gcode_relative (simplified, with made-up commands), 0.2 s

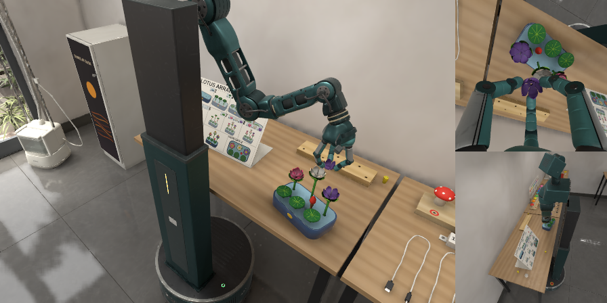R 127 -470 241, 0 1 -100, 16 99 1, 32, tips 0 -24 151, 21 12 151, -21 12 151. Base. Camera -657 -674 845, 62 50 -61, 63 -77 1

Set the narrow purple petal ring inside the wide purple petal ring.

G91 G1 X-23.3 Y-23.2 Z-8.5 A-0.2 B0.0 C-5.0 S17.2
